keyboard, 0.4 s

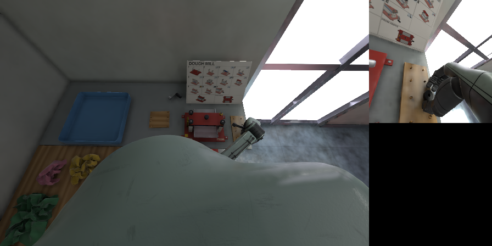R 399 866 388, 0 100 0, 58 0 81, 37, tips 19 28 149, 31 84 150, 8 84 150, -13 49 80. Base. Camera 1699, 0 89 45, 100 0 0

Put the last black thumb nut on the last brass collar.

> x11 thumb 0 6 0 index 0 -6 0 middle 0 -5 0
